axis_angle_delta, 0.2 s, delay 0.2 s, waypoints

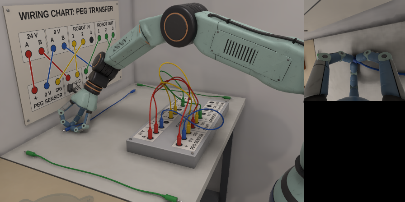R 710 -99 7, 40 41 -82, -57 -59 -58, 10, tips 0 -12 130, 12 6 131, -13 6 132. Base. Camera 139 612 436, 33 -87 -36, -94 -35 -1

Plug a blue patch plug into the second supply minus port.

position: -0.5 -0.5 2.9; rotation: -0.61 -0.49 -0.63 0.5; gripper: 0.0; thumb: 0.0 0.2 -0.1; index: -0.9 -0.3 -0.5; middle: 1.0 -0.4 -0.7
base: 0.0 0.0 0.0
